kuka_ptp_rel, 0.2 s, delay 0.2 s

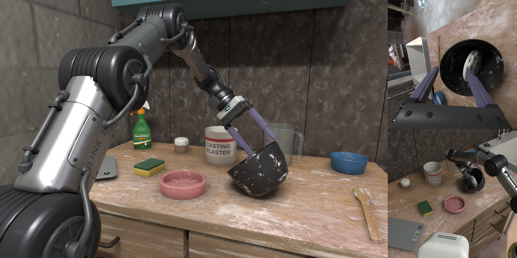R joints -1 41 12 60 -43 83 26, 525 -156 992, -16 -68 -71, 16 70 -70, 67. Camera -139 -206 1161, 92 33 -20, 34 -94 0

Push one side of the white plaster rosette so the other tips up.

PTP_REL {A1 0.31, A2 -0.19, A3 -0.07, A4 0.04, A5 1.15, A6 -0.58, A7 -0.59}
GRIP(68.0)
